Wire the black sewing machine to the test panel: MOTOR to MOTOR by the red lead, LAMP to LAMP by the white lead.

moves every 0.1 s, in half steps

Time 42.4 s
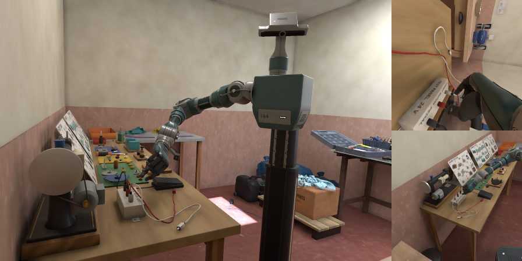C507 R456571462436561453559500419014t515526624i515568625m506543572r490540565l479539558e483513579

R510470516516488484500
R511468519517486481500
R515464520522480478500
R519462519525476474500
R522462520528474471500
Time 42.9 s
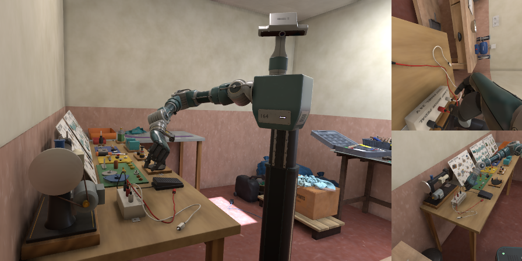C507 R459563468458581459573502431014t515526624i515568625m506543574r490540566l479539559e480500579

R521464522534472469500
R521470524539470467500
R521480524543470470500
R521492522546470473500
R521500522546470475500
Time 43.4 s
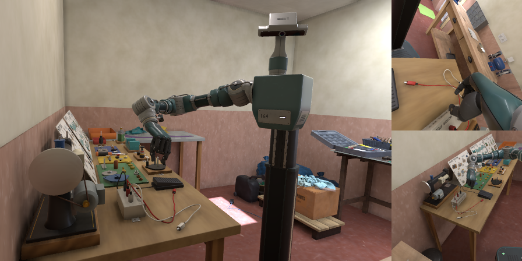C507 R465558475490598484589501454014t515526624i515568625m506543574r490540566l479539559e475508568

R523510524548470479500
R523518524549470483500
R525530523552470484500
R524538521552470486500e487522422
R526548520552470490500e489510426
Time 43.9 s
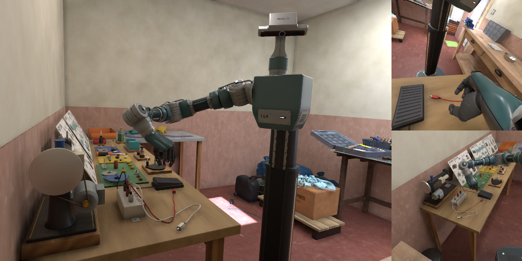C507 R471565483504596527598501481014t515526624i515568625m506543574r490540566l479539559e471516548

R527554522551470495500e489500427
R527564522547472496500e494504428
R524572519542474498500e498508429
R517568513529482498500e500508441
R508552506513492500500e500502464
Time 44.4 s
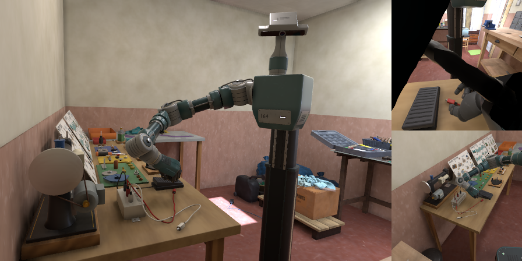C507 R476581489498581559600500503014t515526624i515568625m506543574r490540566l479539559e470517531

R505530502e498498484
R504512501
hold
hold
R510512505e500498500
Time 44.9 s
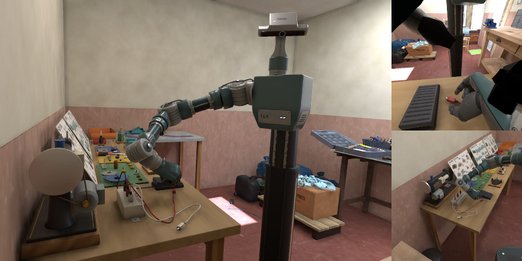C507 R476584489498581559600500503014t515526624i515568625m506543574r490540566l479539559e469517529

R519528510e501500502
R520540514e503504501
R517542511498502501500
R510534505
R505524502
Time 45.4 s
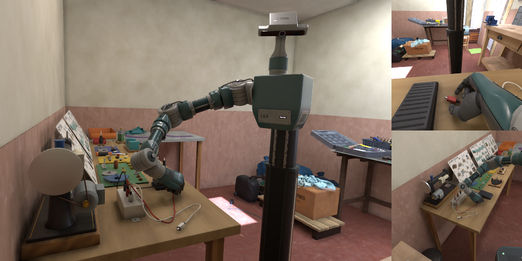C507 R479593492498581558600500502014t515526624i515568625m506543574r490540566l479539559e470519529

R503512501
hold
Rt499501500
Rt500507499i501494499m500500499r500500499l500501499
Rt501513497i502488497m500500497r500500497l500500498
Rt501515496i502487497l501500497
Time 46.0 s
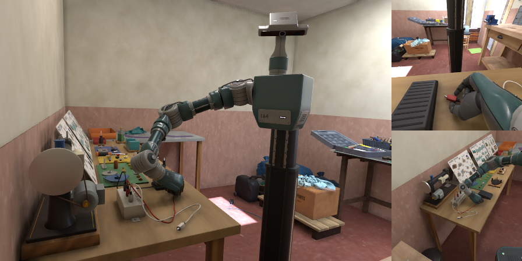C507 R479594492498581558600500503006t516532623i516562624m506543573r490540565l479539558e470519529

R503496501t500510497i501491498m500500497r500500497l501501497
Rt499502500i500498500m500500497r500500497l501501497
Rt499498501i499501501m500500497
Rm500500497r500500497l500500498
Rt500502500i500498500m500500497r499501498l500501499
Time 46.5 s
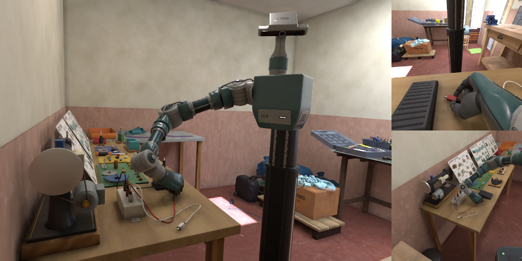C507 R479594492498581558600500502004t515534623i516561625m506543568r491540560l479540554e470519529

Rt500503499i500497499m500501498
Ri500497499r499501499l500501500
Rt500503499
hold
Rr500501500
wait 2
R502498499
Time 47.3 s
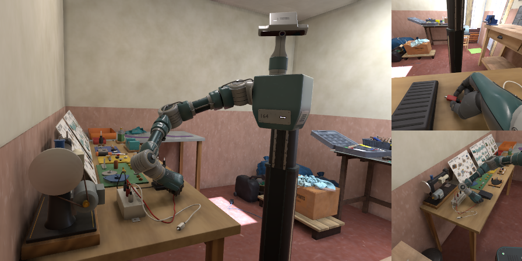C507 R479594492498581558600500502003t515535623i516560624m507544566r490542559l478541553e470519529

R502490499
R502478499
R503462501
R504454501
R504456501
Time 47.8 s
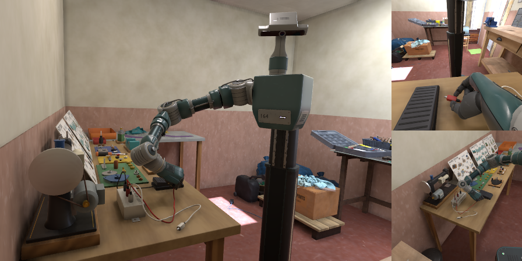C507 R479586492498581558600500502003t515535623i516560624m507544566r490542559l478541553e469516531

R503466501
R502480499502500499500
hold
hold
hold
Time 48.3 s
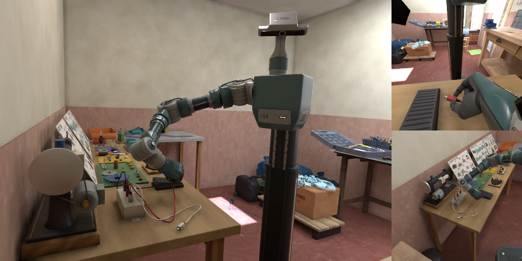C507 R479583491499581559600500502003t515535623i516560624m507544566r490542559l478541553e469514532

R501490491500490500500
R496480478500478500500e496484465
R492466458501464502500e495468436
R487454445501452502500e497456418
R484448438501444502500t500504499i500497499e502442408
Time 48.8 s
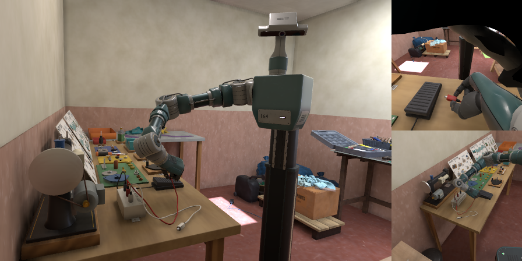C507 R475575482481581556595500532003t515535623i516560624m507544566r490542559l478541553e468509520

R482448436503440501500t500503500e509436406
R482452436503440501500e517432403
R482458436500440500500e523428409
R482464436501438502500e530428415
R481470439501438502500t500504499i500497500e532448427
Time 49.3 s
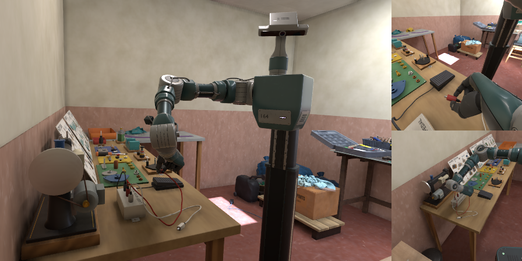C507 R468564464454580538564500577003t515535624i516560624m507544566r490542559l478541553e472490496

R481476439501440502500
R479480440501440502500
R479486440501440502500t501505499i501495499
R478492438499438503500t501506498i501493498r500500499l500500499
R478498438499438503500t501507498i501492498m500500499r500501498
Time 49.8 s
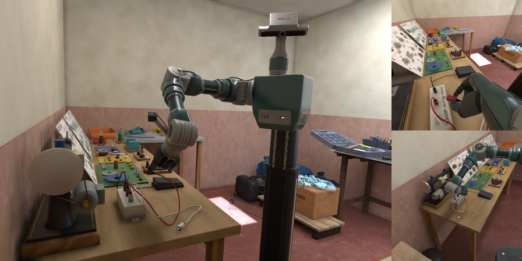C507 R461561447440580508513500599002t515536624i516560625m507544566r490542559l478541553e478484486

R479502440499440503500t501508497i501491497m500500498l500500498
R479508440501440502500t501509497i502490497r500501498
R474514439500440500500t501510497i502489496m500501498
R464528440498448501500l500501499
R456540446498458501500t501511496e496538501
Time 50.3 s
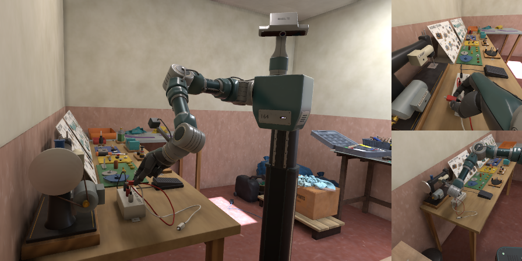C507 R453565429443579478463500593002t515536624i516559625m507545563r490543556l478542551e481482482

R460542463498476501500e493554505
R470534481498492501500
R485520495
Rt501509497i501491497
Rt501505499i500495499
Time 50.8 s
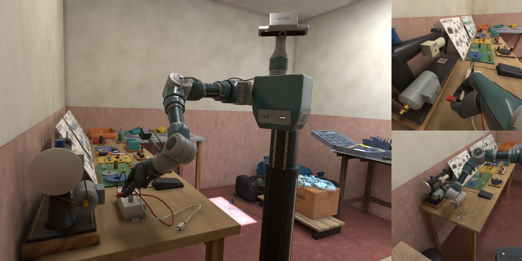C507 R447572425445579473457500590002t515536623i516559625m507545563r490543556l478542551e480490482

R503498501t501504499i500497499m500499501r500500501l501499501
R500498500m500499502l501499502
R489494493502504495500i501496499r500499502
R479488488506508487500m500500502
R476490487505508490500
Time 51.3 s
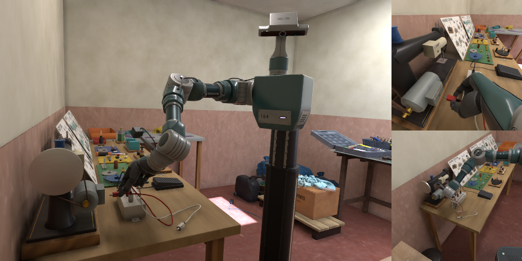C507 R444570424448583477460500592002t515535624i516560625m507544565r490542558l478541553e481491481

R480494490502506495500
R485496495
R490496495497502499500
hold
hold
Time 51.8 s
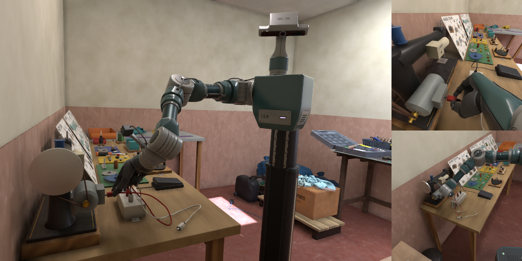C507 R441570422450584478462501593002t515536624i516560625m507544566r490542558l478541553e482492480

Rt502505499i501494498
Rt502507499i501492498m500500499r500500499
Rt502510497i501489496
R499498498500502500500t503518493i503482493
R497498497498504501500t504526489i504475488m500500499r500501499l500500499
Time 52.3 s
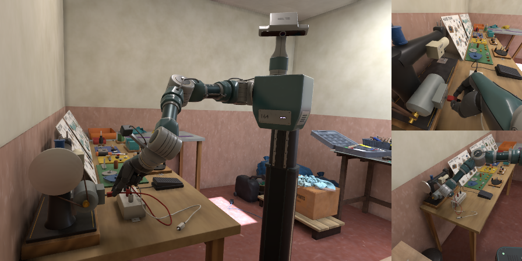C507 R440570422450584479463501593000t515537623i516559625m507544565r490542558l478541553e482492480

R497500497496506499500i505475488
R496500495496506499500i504474488m500501499r500501499l500501499
R494498494495508498500t506524489m500501499
R493498492495508498500t507525489i505475489r500500499
R491498493496506499500
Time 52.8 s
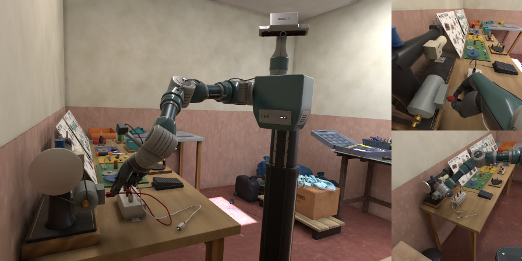C507 R440570421450584479470505595000t513538623i516559625m507545563r490543556l478542551e483493479

R489500493496504499500
R487500492496504499500
R487500492496504501500
Rt509524489i505474488
hold
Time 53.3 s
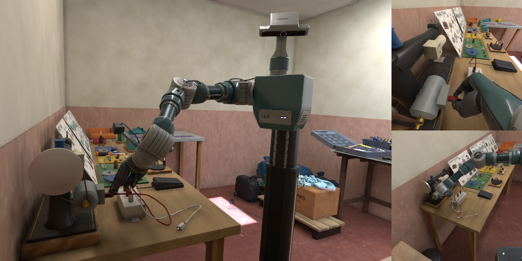C507 R438570421450584479473507596000t512538623i516560625m507545563r490543556l478542551e484494478

R494498496
hold
R494498496499498503500
R497500499503490503500t510523490i505475489
R501500502508484506500
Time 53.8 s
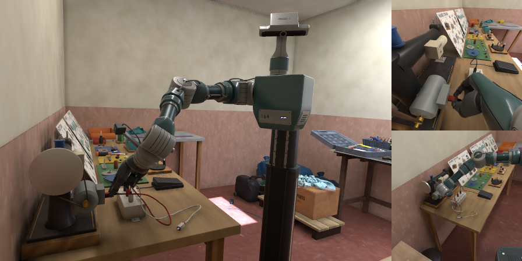C507 R439570421450584479468505595000t513538623i516559625m507545563r490543556l478542551e484494478

R503502503508484506500
R505502502508486504500
hold
hold
R503500501501500502500
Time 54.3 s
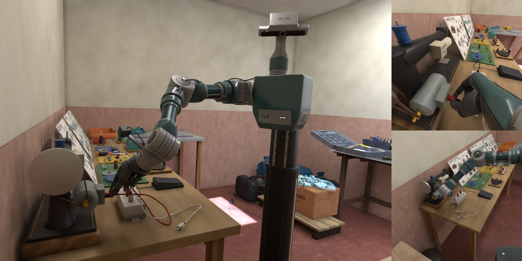C507 R439570421450584478461500592000t516538623i516559625m507545563r490543556l478542551e483493479

hold
Rt504519492i503481492
R500498500t501507498i501493498
Rt500499500i500501500
R499498498
Rt501499500i500502500
Rt501498500i500502500
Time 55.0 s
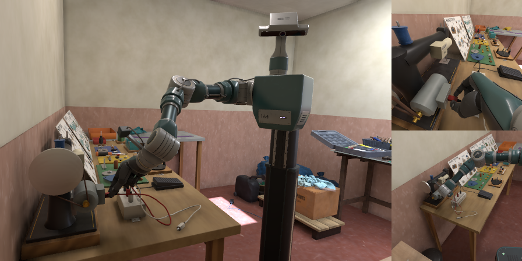C507 R439570421449583479461500592003t515535624i516562625m507545563r490543556l478542551e483493479

R504496501t501493500i500506500m500500502r500499501l500499501
R510482503t500491500i500507500m500501504r500498504
R516466509t499493500i499504500m500499505r500499503l500499503
R533450516m499498508r500499507l501498506
R555442523500496500500m500497505r500499505
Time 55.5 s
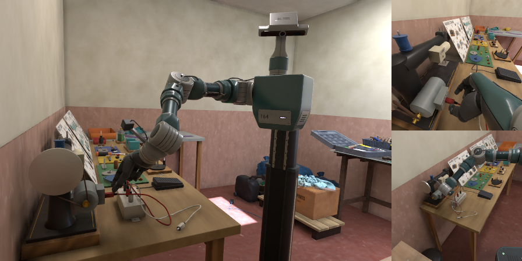C507 R442564422449583479461500592015t515526624i515568625m507544569r490541561l478540555e481488481

R583446520498482501500i500499500m500499504r500499505l500500503
R603458515499468503500m500500502l500500502
R615480508499458503500
R616504506499454503500m500501502
R614530505499454503500
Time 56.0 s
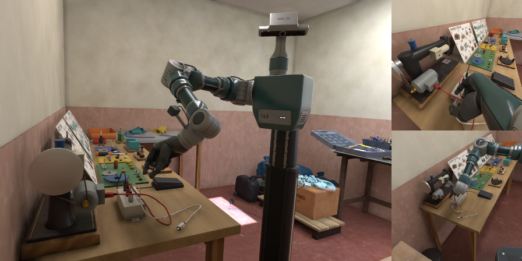C507 R465556425455582466440500580014t515526624i515568625m506543573r490540566l478539559e478477487

R608548505499454503500
R599564504498458501500
R590574502498462501500
R575580503498468501500
R558578503498476501500
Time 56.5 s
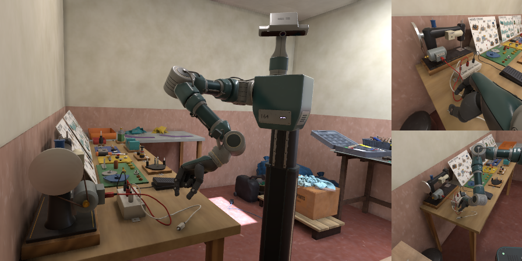C507 R492573426471581449413500549015t515526624i515567625m507544574r490540566l478539559e483486480

R532564501500486500500
R513546502
R503522501e499522503
R503506501
hold
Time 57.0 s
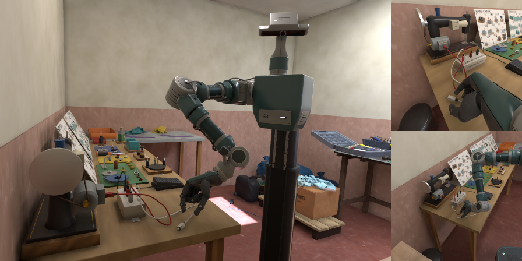C507 R496584426474581447410500544015t515526624i515567625m507544574r490540566l478539559e484494477

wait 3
R500500500
hold
hold
R503498501
hold
hold
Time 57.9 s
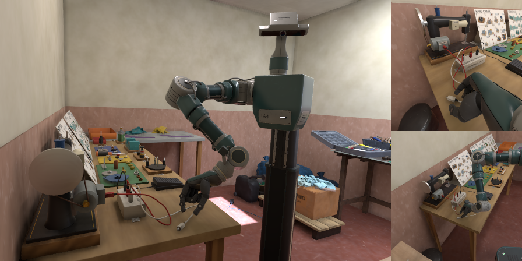C507 R496584426474581447410500544015t515526624i515567625m507544574r490540566l478539559e484494478

R491512499
R480528497
R476540498
R482542498
R491536499
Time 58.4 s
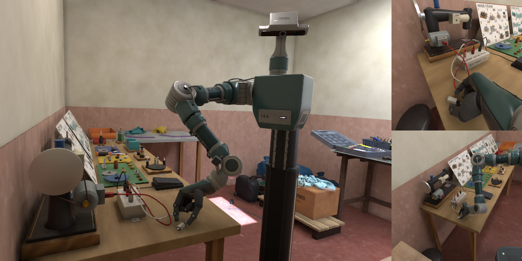C507 R491592425474581447410500544015t515526624i515567625m507544574r490540566l478539559e484498478

R500526500
hold
hold
R503500501i500499500
Rt500507499i501492498m500500498r500500499l501500499
Rt500508499m500500497r500500497l501500497
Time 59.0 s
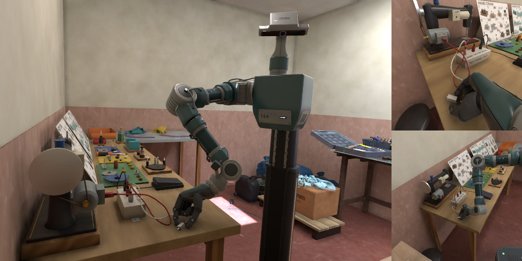C507 R491595425474581447410500544010t515529624i516563624m507544573r490540565l479539558e485501478

R502498499i501493499m500500497
R502496499t501506499i501495499m500500497r500500497l501500497
Rt500503499m500500497r500500497l500500498
Rt500504499i500496499m500500497l500500498
Rt500504499m500500497r500500497l500500498
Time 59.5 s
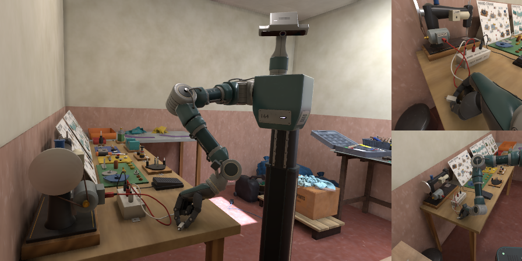C507 R491594425474581447410500544003t515533623i516559624m507544568r491540560l479539554e485501478

Rt501505499i500496499m500500497l500501498
Rt501506499i501495499m500500497r500501497l500501498
Rm500500497l500501498
Ri501494499m500500497
Rt501507498i501493498m500501498r499501499l500501499
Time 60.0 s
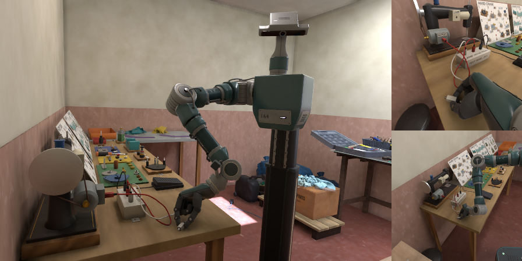C507 R491594425474581447410500544003t515534623i516559624m507544564r491541557l479541552e485500478

Rt501508498i501492498
Rr499501499
Rr500502499
R503498501t501509498i501491497
R503490501i501490497
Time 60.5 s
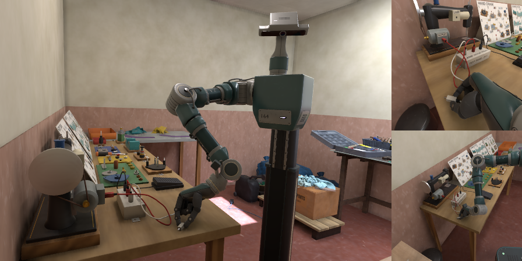C507 R491594425474581447410500544002t515534624i516559625m507545563r490543556l478541551e485500478

R502478499t501510497
R502464499t501511497i502489497
R503454501i502489496
R503456501t501512496i502488496
R504466501
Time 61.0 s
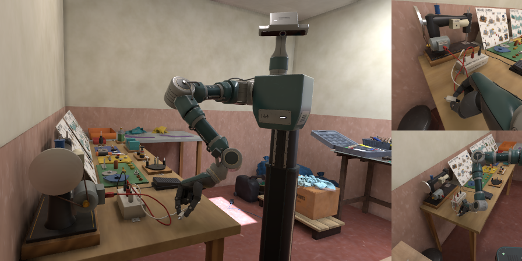C507 R491585425474581447410500544002t515535624i516558625m507545563r490543556l478541551e483494480

R504482499
R502492499
hold
hold
R491486503498504501500
R475468509498508501500
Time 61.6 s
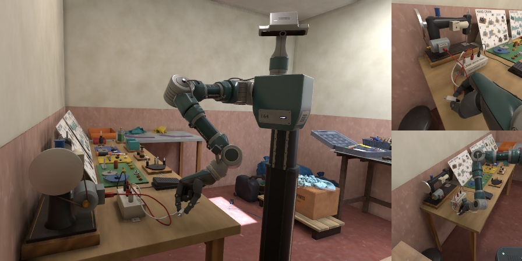C507 R490582425474581447410500545002t515535624i516558625m507545563r490543556l478541551e482492481

R457446517497514503500
R443430524497520503500
R429422527497524503500
R421420528497526503500
R414424532495528504500e479450554
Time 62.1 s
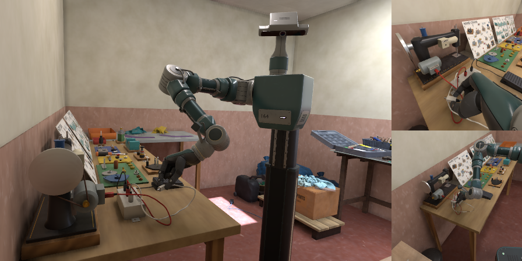C507 R473565432463578451420500560002t515535624i516558625m507545563r490543556l478541551e475480493

R410430534495530504500e482456553
R404442534496532506500
R400456535496534506500
R394472537496536506500
R392484538498536505500
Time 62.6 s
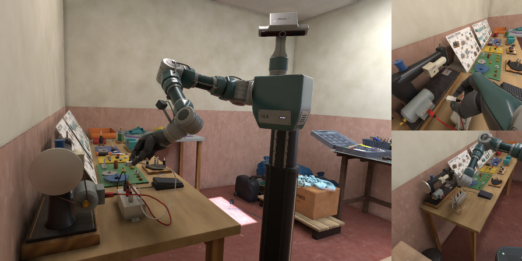C507 R446551441446575461441500581002t515535624i516558625m507545563r490543556l478541551e470474505

R395496528498532505500e487532524
R406502516498524505500e491538510
R429504504499514504500
R456498490
R483498489
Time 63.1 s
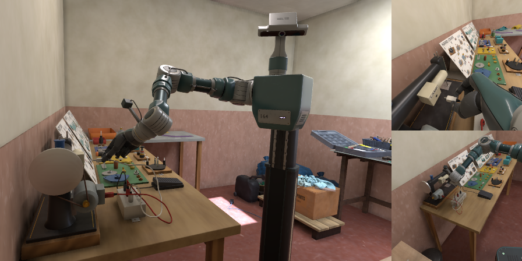C507 R424551445438573471457500590002t515535624i516558625m507545563r490543556l478541551e469479507

hold
hold
hold
R492498496502504495500
R484498491505508490500
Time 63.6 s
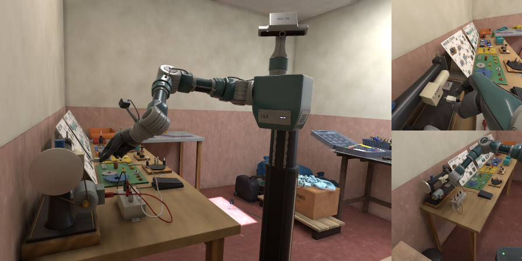C507 R423551444438573471457500590002t515535624i516558625m507545563r490543556l478541551e469480506

R481498490503506490500
R487498492t502511497
R490496495499502498500
R494496496
R497498499498502501500
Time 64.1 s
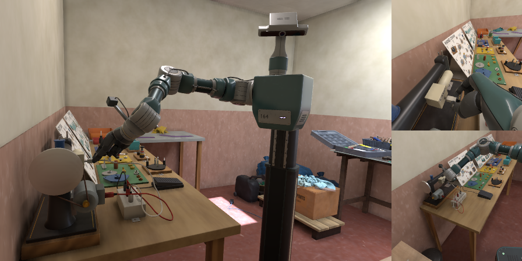C507 R418551442441577475461500592002t515535624i516558625m507545563r490543556l478541551e470480503

R500500500
hold
hold
hold
R499498498500502500500t503514495i503485494
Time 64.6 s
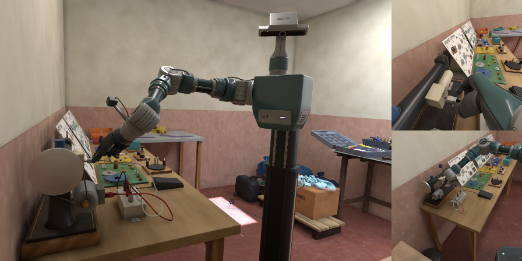C507 R418551442441576474461501592002t515535624i516558625m507545563r490543556l478541551e470481503

R497498497497504499500t504523491i504477490
R497498497496506499500t505526489i505474487
R494498496495506498500
R494498494495506498500i504474487
R491498493493508498500
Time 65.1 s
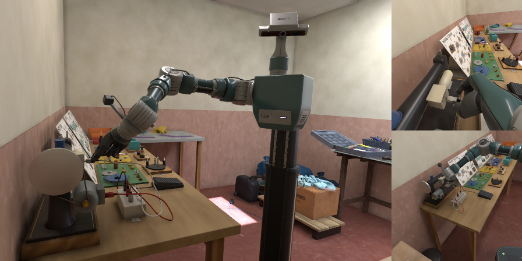C507 R417551441441577475466505594001t514536624i516558625m507545563r490543556l478541551e470481502

R490498491494506500500
R488498491496504499500
R488500489496504499500
R488500489
hold
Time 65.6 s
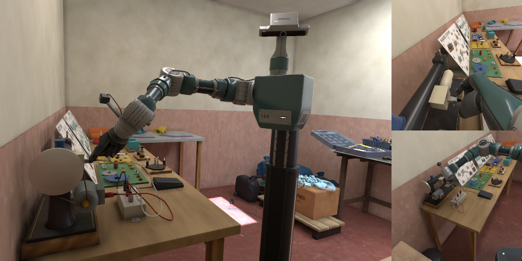C507 R416551441441577475470508595000t512536623i516558625m507545563r490543556l478541551e471483501

R494500494
Rt509524490
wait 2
R499498496504492505500
R503500501509486507500
R505500502511484507500
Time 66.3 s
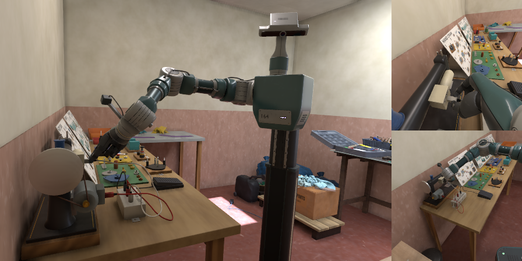C507 R416551441441577475466504594000t514536624i517558625m507545563r490543556l478541551e471482501

R505500502508486506500
R505498502505492502500
R504498501
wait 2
R502498499t503513496i502486495
R500498500t499500500i500499500
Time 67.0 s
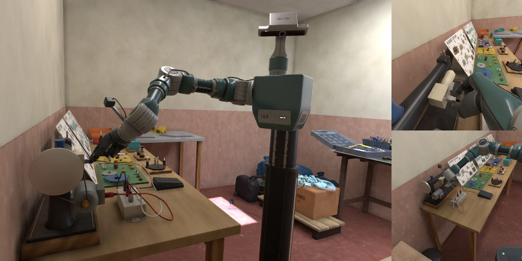C507 R416551441441577475460500592001t516535624i517558625m507545563r490543556l478541551e470481502

Rt500499500i500501500
R500498500t501499500i500501500
Rt501499500i500502500
R503494501t501498500i500503500
R510480503t500491500i499509500m500498503r500498503l500500502
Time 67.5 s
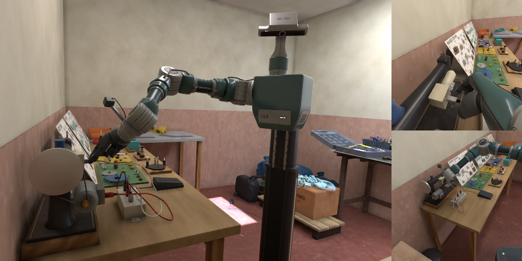C507 R416551441441577474460500592005t516532624i517560625m507545563r490543556l478541551e470481502

R520462510t499486500i499514500m500498507r500497504l500499503
R541446526t499483500i499518500m499498507r500500505l501498506
R554438547t499486500i499514500m499500506r500499503
R553450579m499501504l500500503
R544470607m500501503r500500502l500500502
